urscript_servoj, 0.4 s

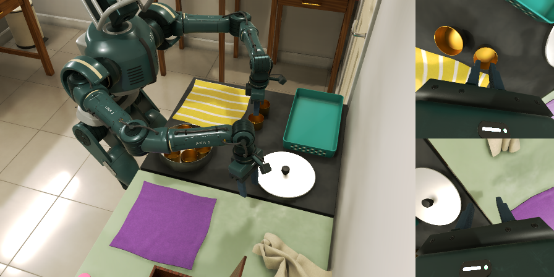R joints 88 24 -77 52 75 -91 38, 648 -223 108, 16 -3 -99, -19 -98 0, 50. L joints 89 32 -87 87 89 -92 76, 511 143 83, 0 0 -100, 36 -93 0, 20. Torso joints 288. Base. Camera 917 -928 1057, -36 61 -70, 88 48 -2
servoj([1.5276, 0.4138, -1.3473, 0.9076, 1.3079, -1.5819, 0.6632]) # right
rq_move(140) # right
servoj([1.5498, 0.5606, -1.5169, 1.5188, 1.5538, -1.6143, 1.3293]) # left
rq_move(209) # left
set_torso([0.288])
set_base([0.000, 0.000, 0.0000])

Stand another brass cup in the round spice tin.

servoj([1.5407, 0.5588, -1.5214, 1.5172, 1.5432, -1.6047, 1.3294]) # left
set_base([0.000, 0.000, 0.0001])
